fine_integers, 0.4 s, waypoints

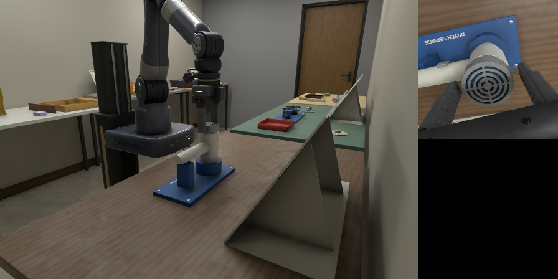R 412 -152 1007, 0 0 -100, -7 100 0, 76. Base. Camera 783 -797 1183, -48 83 -28, 87 50 0
41157,-15221,100704,-1126,31345,35,7625,0,0,0

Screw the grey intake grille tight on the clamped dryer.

41202,-15283,101907,-1087,31349,30,7624,-2,-6,-2
